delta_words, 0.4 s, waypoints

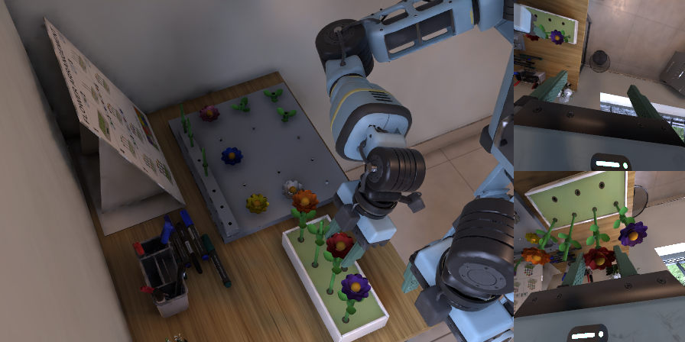R 143 937 499, -31 94 -14, 41 0 -91, 50. L 220 711 269, 0 100 0, 42 0 -91, 110. Base. Camera 1178, -1 81 58, 100 1 0

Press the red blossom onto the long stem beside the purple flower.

R right 0 open 14 L right 0 B500500500
